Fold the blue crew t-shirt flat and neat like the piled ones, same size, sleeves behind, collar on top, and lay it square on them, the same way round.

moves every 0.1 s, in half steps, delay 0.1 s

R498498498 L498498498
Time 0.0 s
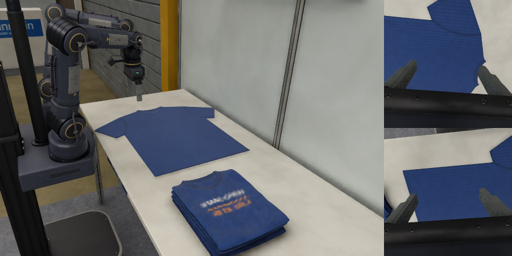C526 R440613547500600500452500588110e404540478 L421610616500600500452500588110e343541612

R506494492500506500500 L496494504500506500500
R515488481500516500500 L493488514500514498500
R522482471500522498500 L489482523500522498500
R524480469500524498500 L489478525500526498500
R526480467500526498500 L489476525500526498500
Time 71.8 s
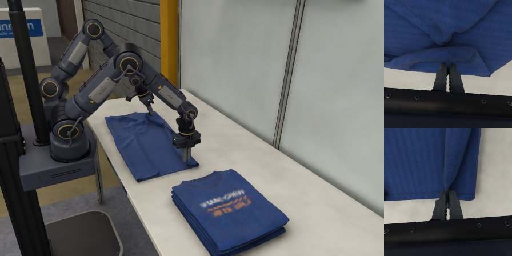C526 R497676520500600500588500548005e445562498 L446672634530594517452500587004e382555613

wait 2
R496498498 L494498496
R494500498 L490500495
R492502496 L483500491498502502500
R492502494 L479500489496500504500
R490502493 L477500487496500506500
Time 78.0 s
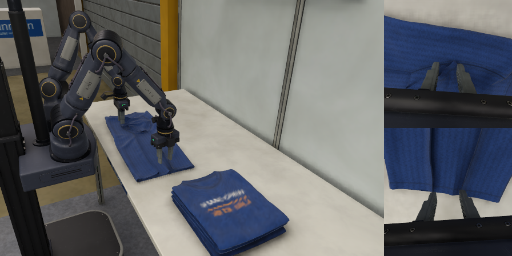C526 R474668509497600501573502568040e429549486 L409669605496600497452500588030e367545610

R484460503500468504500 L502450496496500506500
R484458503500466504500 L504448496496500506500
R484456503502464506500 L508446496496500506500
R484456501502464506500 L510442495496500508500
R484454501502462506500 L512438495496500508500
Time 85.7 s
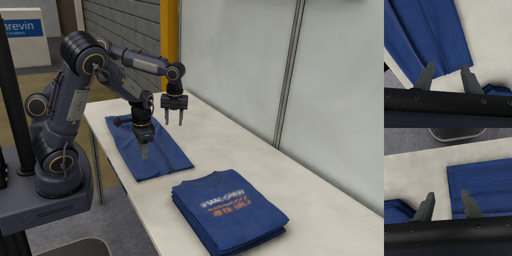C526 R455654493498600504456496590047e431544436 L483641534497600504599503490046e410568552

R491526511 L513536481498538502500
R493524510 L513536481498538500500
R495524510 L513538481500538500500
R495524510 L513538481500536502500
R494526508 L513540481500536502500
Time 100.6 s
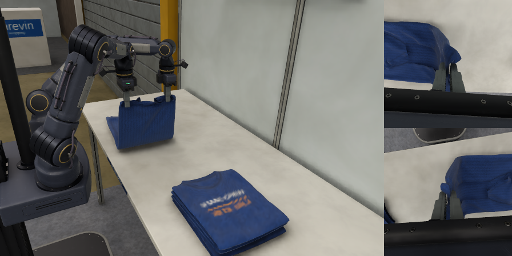C526 R430622544500600500457500590006e422544470 L472622564500600501543501410007e394564577

B502566500
B502566500
B502567500
B502562500
B502556500
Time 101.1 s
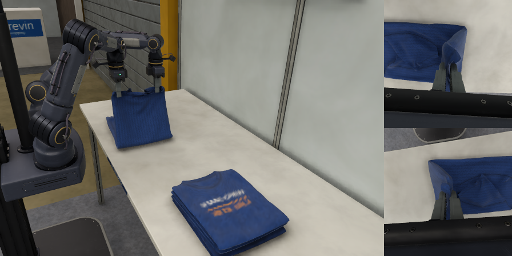C526 R413622577500600500457500590006e403544505 L455622597500600500543500410007e376564612

B501546500
L502498492500502500500 B501537500
B501524500
B501512500
hold
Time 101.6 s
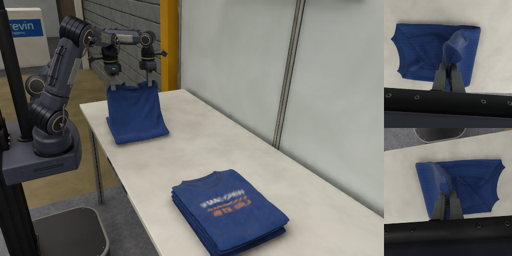C526 R404622595500600500457500590006e396543520 L446622615500600500542500409007e369564627

L500498496
hold
hold
hold
hold
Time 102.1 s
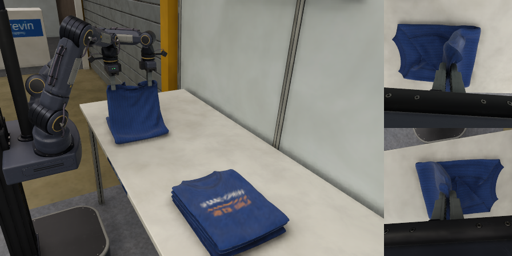C526 R404622595500600500457500590006e396544520 L446622615500600500542500409007e369564627

hold
hold
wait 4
R498500500 L498500500
R494506506 L494506506
R493512514 L493512514
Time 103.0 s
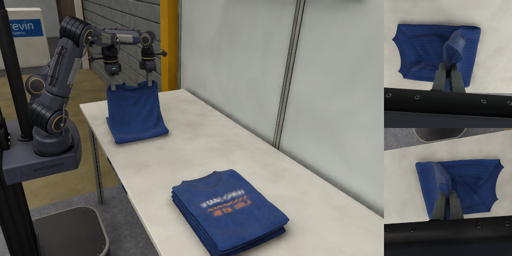C526 R404623595500600500457500590006e396544520 L446623615500600500542500409007e369564628

R491518521498500498500 L489518521498500498500
R489522523 L489522523
R487526527498500498500 L487526525498500498500
R488530529498502498500 L487528527498500498500
R486534531 L486532531496500498500
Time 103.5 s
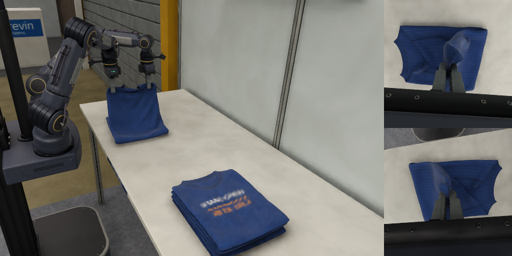C526 R402629602501600498457502590006e397546529 L444629622501600499542498409007e365564633

R484538533498500498500 L486536533
R486540533496500498500 L486540533496500498500
R486542533 L486544533
R484546535498502498500 L486546533496502498500
R486548535498502498500 L486546531
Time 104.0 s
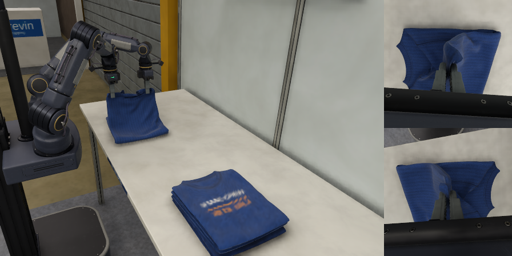C526 R398640611502600495458505591006e397551542 L440640631502600495542495409007e362566639

R486550533496500498500 L486550531496500498500
R488550531496500498500 L488552531496500498500
R488550529 L488550529
R487550527498502498500 L487550527498500498500
R487550525498500498500 L489550525496500498500
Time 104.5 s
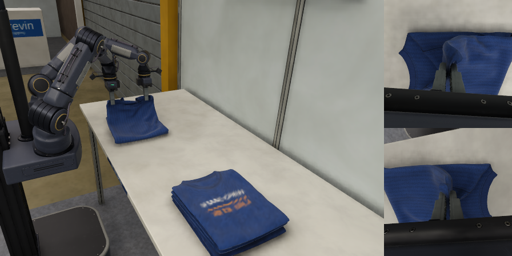C526 R395653619503600492458508591006e396558552 L437653638503600493541492409006e361570644

R489550523498500498500 L489550523496500498500
R493548520498502498500 L491546519498500498500
R493546516498502498500 L493546516498500498500
R493542514498500498500 L493542516498500498500
R493540512498500498500 L493538512498500498500
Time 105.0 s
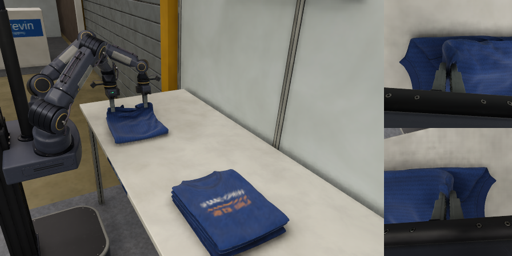C526 R393667626505599489459512591006e394568565 L435667645505599489541488410006e361576651

R495536510498500498500 L495534510498500498500
R496532508498500498500 L496532506
R496526506 L496526506498500498500
R496522504 L496522504
R498512502 L498512502
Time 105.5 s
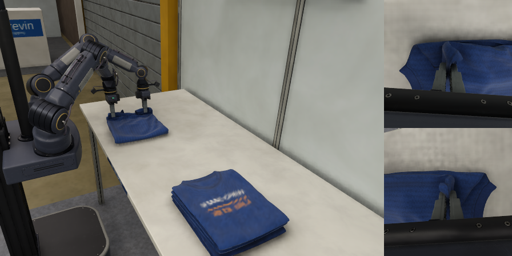C526 R392675628506599488459514590006e393573570 L434675647506599487541486410006e361581653

hold
hold
hold
R498498498498500500500
hold
hold
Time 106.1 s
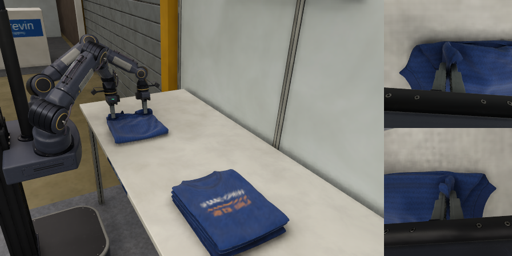C526 R392676628506599487459514590006e393574571 L434676647506599487541486410006e361581654

L500496496
hold
hold
hold
R500500498500500500534 L500502498500502500533
R500502498 L500504500
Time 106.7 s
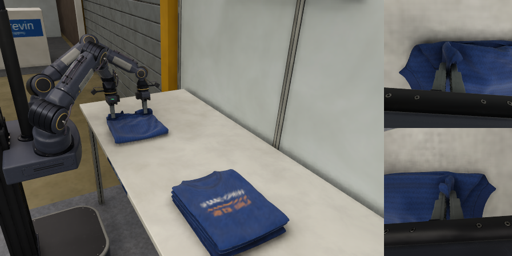C526 R392676628506599487459514590006e393574571 L434675647506599487541486410006e361581654

R498506500 L498506500500500500500
R498506500 L498506500
R498506500 L498506500
R498504500 L498504502
R494502506502500500500e504510504 L494502506
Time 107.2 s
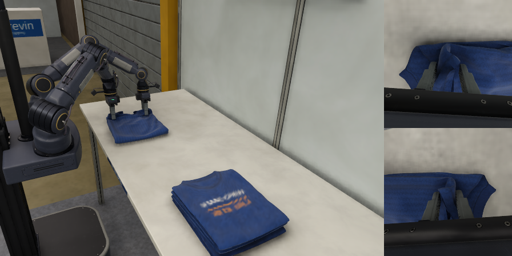C526 R392677629505599487459514590039e393575572 L434677648506599487540486410039e361582654

R491502513 L491500513502500502500
R489502519504502502500 L489500517504500502500
R489500519504500502500 L489500519504500502500
R489500521504500502500 L489500521504500502500
R487502521504500502500 L487500523504500502500
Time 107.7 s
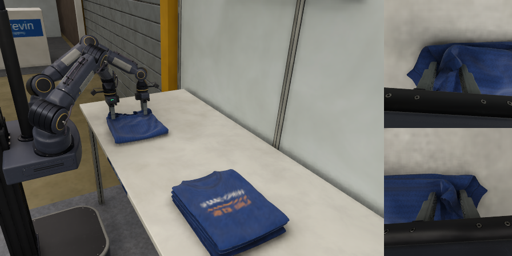C526 R389678633505599489459512591040e392578574 L432678652505599489541488409039e360582655

R487502523506500502500 L487500523506500502500
R489500521 L489502521
R491500519504500502500 L491500519504500502500
R491498515 L491498517
R495482510504500502500 L495482510
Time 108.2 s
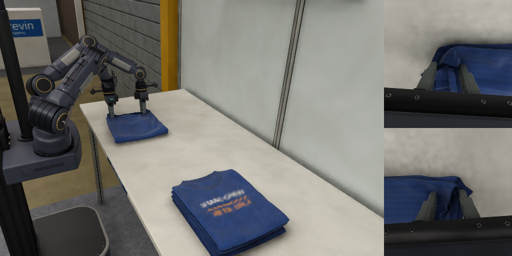C526 R387679639503600493459508591040e390581576 L429679658503600493541492409039e359582656

R496466502 L496464502502500500500
R502452496 L500452494
R502450492 L501448490502498500500
R503446490502498500500 L504446492502498502500
R503444486 L505444488
